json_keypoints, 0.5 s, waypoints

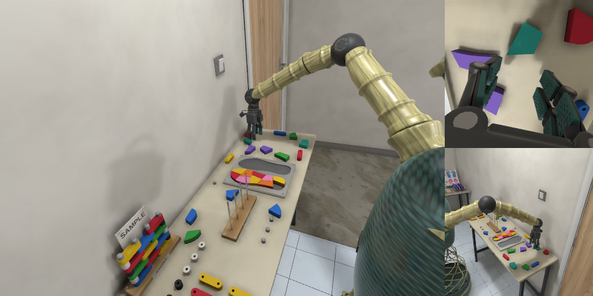R 829 -501 72, -2 1 -100, -1 -100 -1, 60. Base. Camera 209 487 730, 57 -63 -53, -79 -61 -12
{"arm": {"points": [830.9, -501.5, 191.5, 829.0, -460.3, 71.8, 828.3, -540.7, 71.2]}, "base": [0.0, 0.0, 0.000]}

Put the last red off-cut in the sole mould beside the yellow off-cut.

{"arm": {"points": [915.8, -583.1, 180.8, 901.2, -543.0, 61.0, 927.1, -623.7, 60.7]}}
